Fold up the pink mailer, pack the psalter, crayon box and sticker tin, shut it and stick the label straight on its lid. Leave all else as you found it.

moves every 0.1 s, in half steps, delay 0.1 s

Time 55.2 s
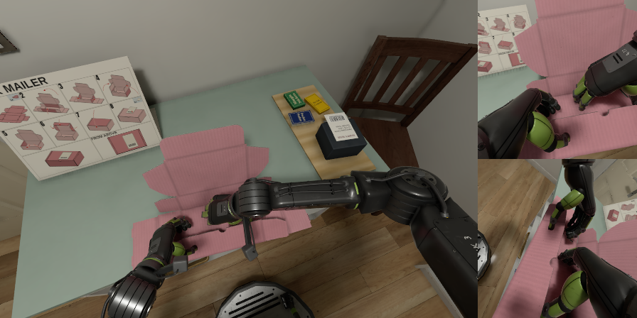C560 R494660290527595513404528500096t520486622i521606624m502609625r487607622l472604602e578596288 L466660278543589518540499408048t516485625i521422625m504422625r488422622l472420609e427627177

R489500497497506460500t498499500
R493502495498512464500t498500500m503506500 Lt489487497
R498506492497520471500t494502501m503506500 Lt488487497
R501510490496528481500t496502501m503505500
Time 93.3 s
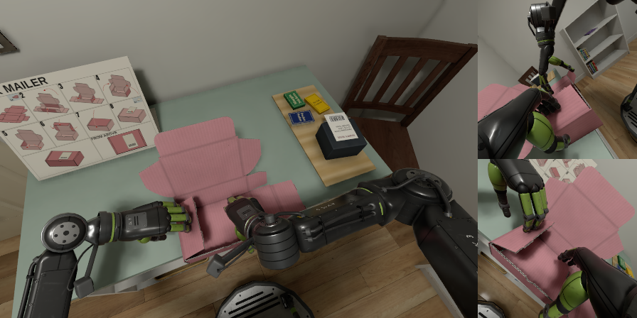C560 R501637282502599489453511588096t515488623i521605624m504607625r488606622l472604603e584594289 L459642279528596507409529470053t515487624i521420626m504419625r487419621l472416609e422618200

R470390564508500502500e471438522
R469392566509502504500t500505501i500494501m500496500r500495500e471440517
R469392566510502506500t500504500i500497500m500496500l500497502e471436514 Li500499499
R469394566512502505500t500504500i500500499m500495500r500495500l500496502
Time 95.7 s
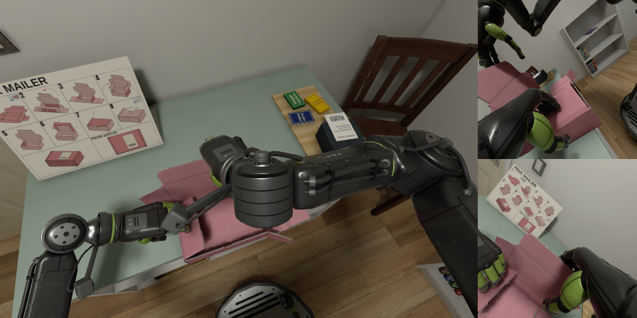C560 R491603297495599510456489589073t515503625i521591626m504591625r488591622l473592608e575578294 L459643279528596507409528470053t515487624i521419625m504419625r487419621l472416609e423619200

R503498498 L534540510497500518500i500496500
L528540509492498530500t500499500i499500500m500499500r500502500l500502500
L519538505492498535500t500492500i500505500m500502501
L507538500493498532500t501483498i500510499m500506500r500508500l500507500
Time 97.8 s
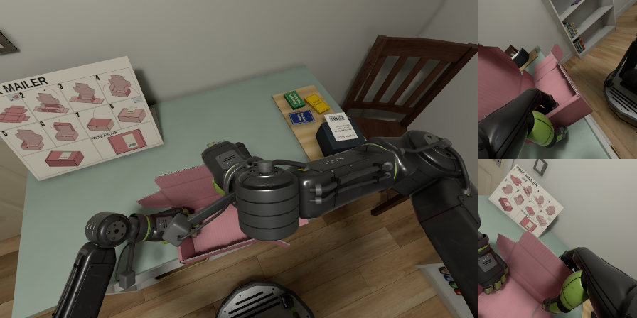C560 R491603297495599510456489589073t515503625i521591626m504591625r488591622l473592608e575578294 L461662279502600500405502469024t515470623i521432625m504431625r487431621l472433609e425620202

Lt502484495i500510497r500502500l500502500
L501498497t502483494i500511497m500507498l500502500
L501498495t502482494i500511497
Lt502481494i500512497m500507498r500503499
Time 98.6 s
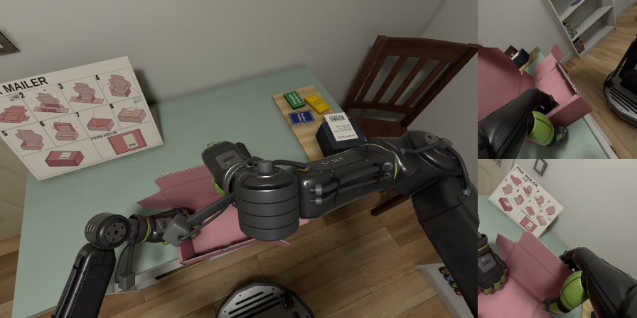C560 R491603297495599510456489589073t515503625i521591626m504591625r488591622l473592608e575578294 L461662279502600500405502469021t516469624i521433625m504433625r487433621l472436609e425620202

hold
Lt502474490i499515495
Lt502473489i499516495m500510497l500501500
hold
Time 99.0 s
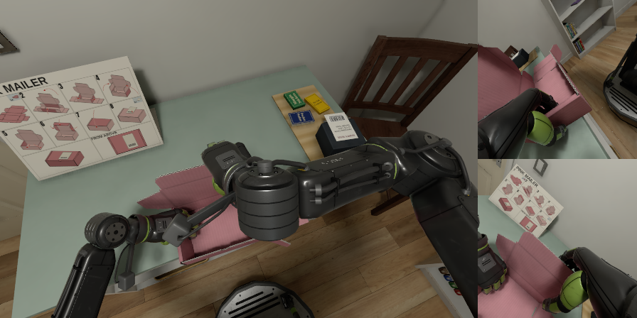C560 R491603297495599510456489589073t515503625i521591626m504591625r488591622l473592608e575578294 L460662279502600500405502469017t516467623i521435625m504434625r487434621l472437609e425620202

Lt503474489i500517495m500510497r500502500l500502500
hold
Lt503476489i500516495m500509497r500502500
Lt502480491i499515494m500508497r500502500l501502500
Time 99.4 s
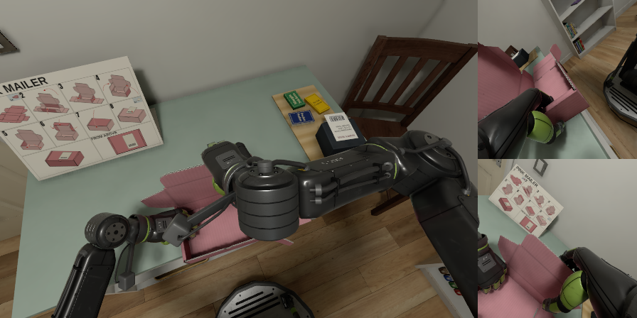C560 R491603297495599510456489589073t515503625i521591626m504591625r488591622l473592608e575578294 L460662279502600500405502469004t516458621i521440624m504439624r487436621l472438609e425620202

Li499516494
R501490502 Lr500502500
R496464514 Lt502479490i499517494m501509497r500502500
R494436522e491458505
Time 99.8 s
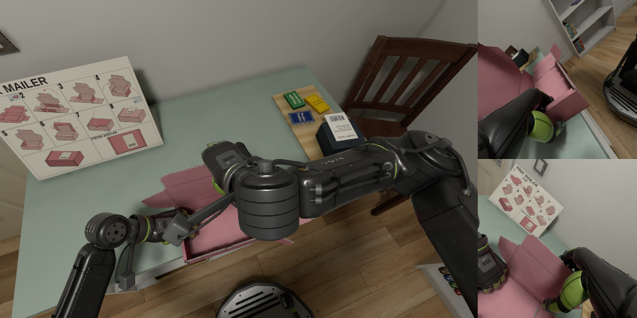C560 R491601297495599510455489589073t515503625i521591626m504591625r488591622l473592608e574577294 L461662279502600500405502469004t516459621i522440624m504440624r487438621l473439609e425620202

R498418513e489446504
R505422485t500499500m500501500r500501500l500501500e493434504 Lt502478489r501502500l500502499
R518456443498500501500e505432501
R529498414496502500500t500495500i500504500m500504500r500505500l500504499e511438498
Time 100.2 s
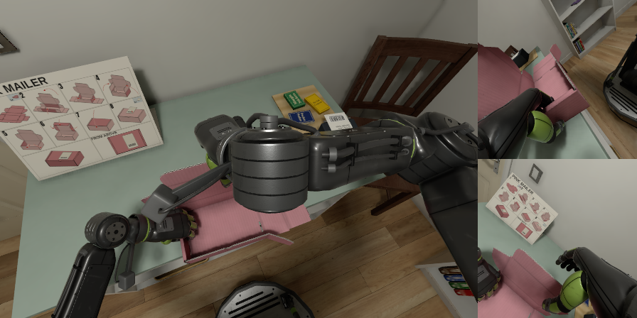C560 R491586297495599510456489589074t515503625i521591626m504591625r488591622l473593608e574563295 L460662279502600500405502469004t516459622i522441625m504440625r488439621l473440609e425620202

R530532413493502500500r500504500e515448498 Lr500503499l500501500
R527560427487502498500t500493500i500507500m500507500r500507500l500506497e511476498
R518576448484502500500m500505500e504510500
R513592462484502500500t500494499i500505500m500507500r500507500l500505498
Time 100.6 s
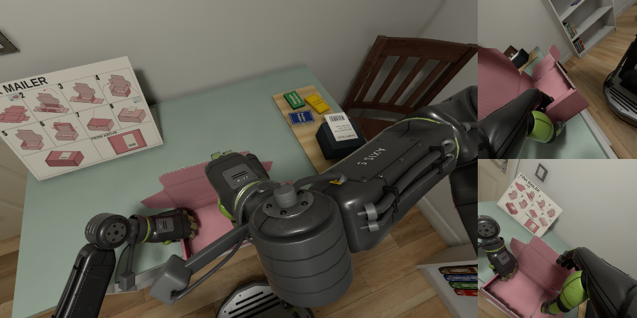C560 R496594280495600503457495590086t515496625i521597626m504597626r488597622l473597606e576558294 L461662279502600500405502469004t516459622i522441625m504440625r488440621l472440609e425620202

R508596474486504499500i500504500
R508598482486504499500t500494499i500506499m500506500r500506500l500504498
R505598488486502499500r500504500
R503598494488502500500t500496499m500504500r500503500l500503498e514558496
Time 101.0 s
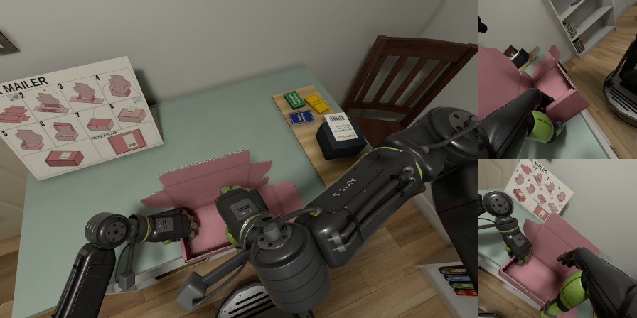C560 R498616274496600492459506591096t515490624i521603625m504604626r488604622l472602603e577572294 L460662279502600500405502469004t516459622i522441625m504441625r488440621l472440609e425620202

R502600499494502501500e513552495
R500602500496500500500t500499500i500501500r500501500 Lt502478490m500509496
R500602500
R501598502l500499501
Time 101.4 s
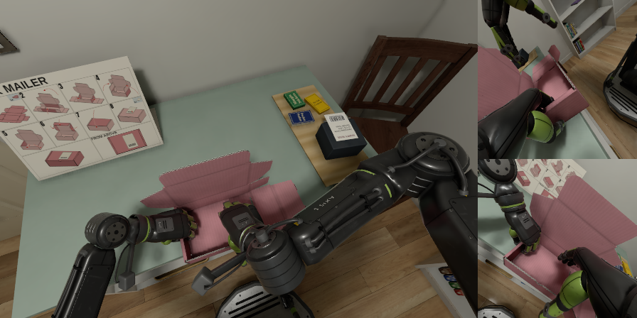C560 R498639274496599486460511591096t515487623i521606624m504606626r487607622l472605602e578584292 L461662279502600500405502469004t516459622i522441625m504441624r488440621l472440609e425620202

R501588502l500499501e504546486
R501574502l499500500e500536488
R499560503e498530489
R501548502l500501500e499524491
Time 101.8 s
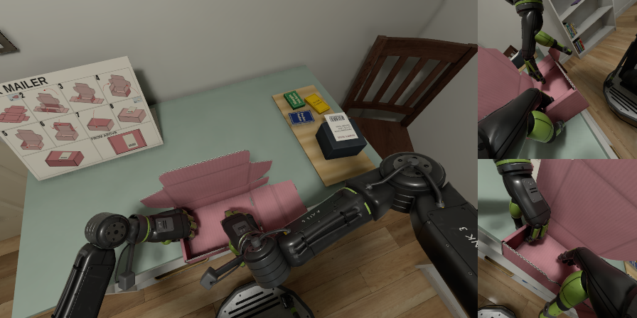C560 R498658274496599486460511591096t515488623i521606624m504606626r487607622l472603603e578593290 L461662279502600500405502469004t516460622i522441625m504441624r488440621l472440609e425620202

R501540502
R500532500 L502496499
R505530497 L499490498t502477490i498517493m501510496l500501500
Rm501504501 L497486499
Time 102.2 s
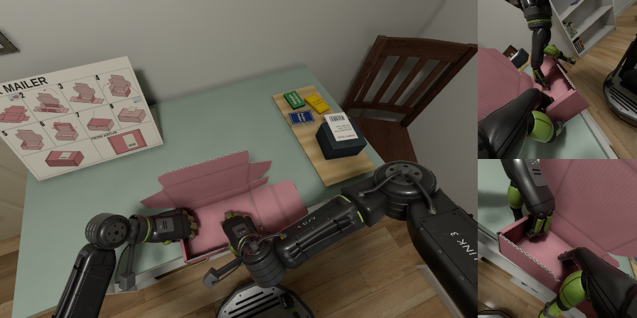C560 R497663275494599490460507591096t515488623i521606624m503603624r487607622l472604602e578596289 L461662279502600500405501469004t516460622i522441625m504441625r488440621l472440609e425620202

Rm501505502 L493482500
R506524494491500496500m501506502 L493480500t502476489i500519492m500512494
hold
Rm500507502
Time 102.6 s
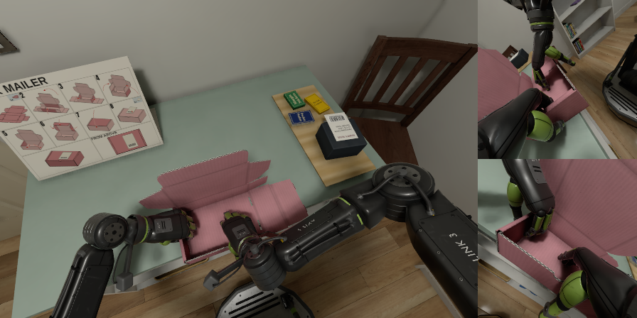C560 R496663276494599492460505591096t515488623i521606624m505602624r487607622l472604602e578596288 L460661278502600500405502469004t516459623i520441625m504441625r488440621l472440609e424620202

Rm500508503 L496486500
R509524495m499509503
Rm499510503
hold
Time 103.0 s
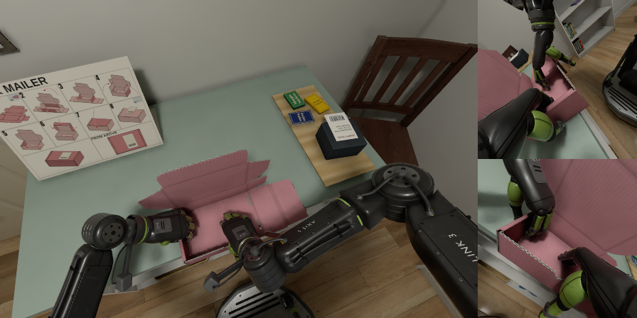C560 R496663275493599492460504591096t515488623i521606624m505604625r487607622l472604602e578596288 L460661278502600500405501469003t516459623i521441625m503441625r488440621l472441609e424620202

R510512497m499510501 L498488501
R508468498m498511500 L498496501
R508420502491500496500e509448520 L498502501
R509388508502494503500m499498499e518434522
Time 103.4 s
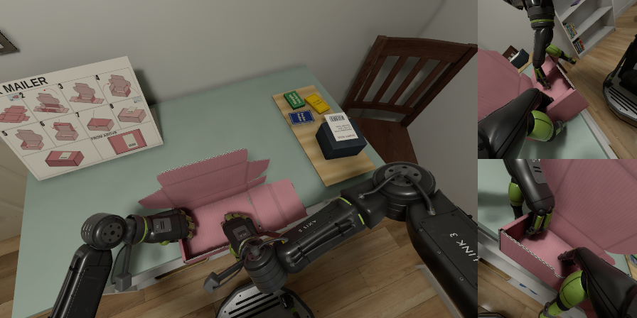C560 R497658275495599489460508591096t515488623i521606624m504613626r487607622l472604602e578591290 L459661279502600500405502469003t516459623i521441625m503441625r488441620l472441609e424620201

R513396502510492506500t500502500i500499500m501493499r500498500l500499501e516444516
R498430473513492506500t500507502i500496501m501491499e488474507
R482458450516492507500t500505501i500495501m501491499r500495500l500497502e456494500
R478482450520490507500m500494500r500495500e449508495
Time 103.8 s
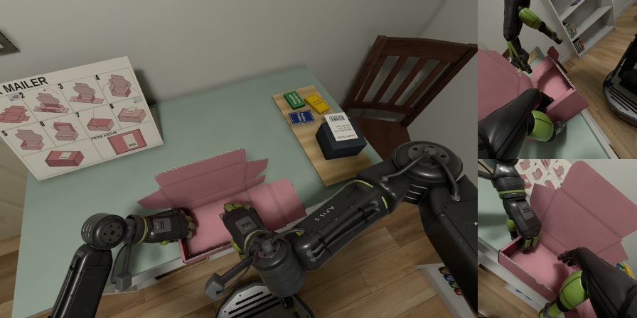C560 R498640274491600496455500590096t515490623i521604625m504607625r488605622l472604602e579584292 L459662278502600500405502469003t516460623i521441625m503441625r488441620l472441609e424620201

R477496460521488509500t500505500i500494500m500494500l500497502e454512492
R474502464522488510500m500494500r500495500l500496502e456514491
R474502467525488511500t500509501i500496501m500497500r500494500l500494503e452514489
R470504471525488511500t500501500i500498500m500498500r500497500l500497502e451514487
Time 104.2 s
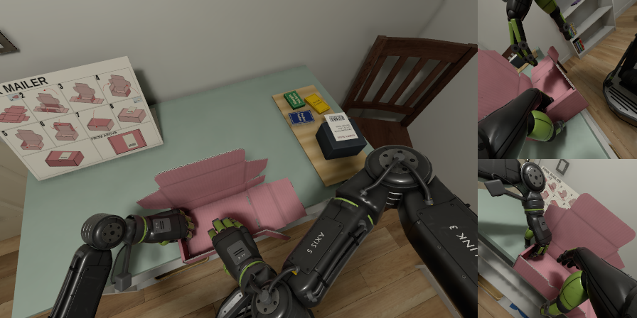C560 R491638265484598513448480583085t515497624i521596625m504598625r488599622l472599605e566587290 L459662278502600500405502469003t516460623i521441625m503441625r488441620l472441609e424620201

R464508474525488511500t500505500i500495500m500494500r500495500l501493503e453514486 Lm502512493r500501500l500501500
R462510478525488511500i500497499m500495500r500495500l501496502e453512483
R458516480523488512500i500496500m500489500r500490500l500495502e458520480
R454532488519488510500t500504500i500495500m500495500r500495500l500496501e476546475
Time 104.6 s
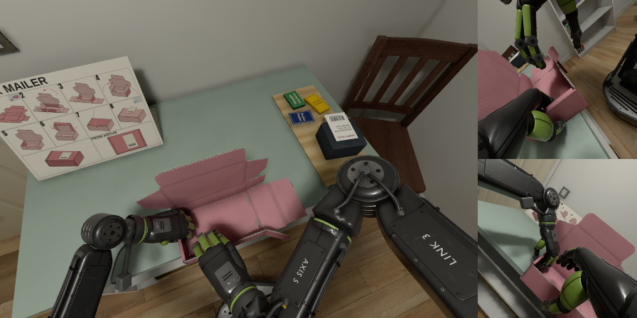C560 R483640261475593527444463574076t515502625i521592625m504593625r488593622l473592608e557589288 L459662278502600500405502469003t516460623i521441625m505442625r488441621l472442609e424620201

R458544495513492506500t500504500i500494500m500495500r500495500e495562471
R478540499506496503500t500504500i500495500m500498500e511558475
R497532502t500504500i500498500e520546483
R503528505t499500500e522534490 Lt501477489m499512494l500501500
